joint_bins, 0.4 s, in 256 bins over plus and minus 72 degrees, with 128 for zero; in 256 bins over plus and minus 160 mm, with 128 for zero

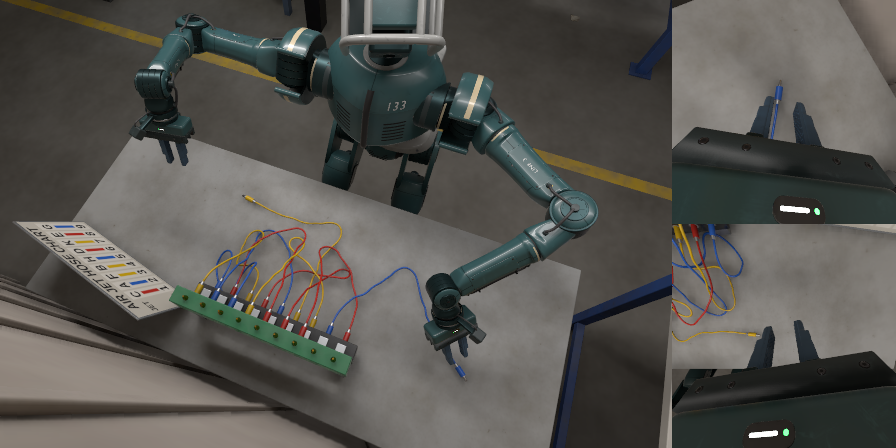R joints 120 97 -97 119 -86 94 13, 361 -432 1034, 32 6 -95, 17 -99 0, 28. L joints 98 56 -114 102 -127 77 103, 537 382 883, 40 44 -80, 74 -67 0, 29. Torso joints 352. Base. Camera 742 191 1935, -36 -18 -91, -37 93 -3

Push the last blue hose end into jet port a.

128 128 128 128 128 128 128 66 123 126 123 121 125 121 132 66 128 128 128 128
